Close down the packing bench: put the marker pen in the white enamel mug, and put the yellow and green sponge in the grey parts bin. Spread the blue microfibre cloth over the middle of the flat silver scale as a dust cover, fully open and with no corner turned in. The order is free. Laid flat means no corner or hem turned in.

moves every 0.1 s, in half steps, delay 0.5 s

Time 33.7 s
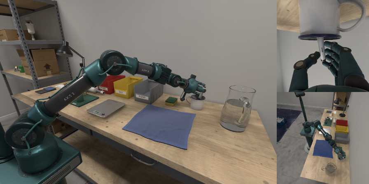C521 R603575451587537532466500594013t500483644i535511647m512513646r488515647l465505644

R468468489t500490500i500512500m500510500r500509500l500516502
R488488496t500488500i500514500m500512500r500511500l500517502
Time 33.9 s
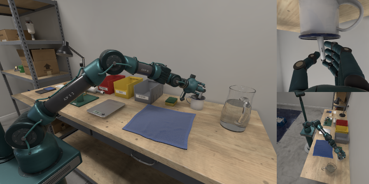C521 R602575451587538532466500594015t500482644i535511647m512514646r488516647l465505644

Rt500487500i500513500m500512500r500512500l500517501
Rt500486500i500513500m500512500r500512500l500515500
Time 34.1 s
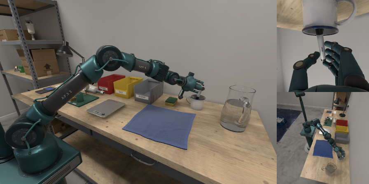C521 R598570449587537532466500594016t500482644i535512647m512514646r488516647l465506644

Rt500486500i500512500m500512500r500512500l500514500
Rt500486500i500512500m500512500r500512500l500513500
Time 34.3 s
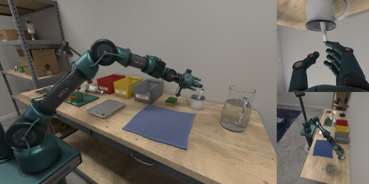C521 R593565447587537532466500594022t500479644i535517647m512518646r488520647l465512645

Rt500486500i500512500m500512500r500512500l500513500
Ri500509500m500509500
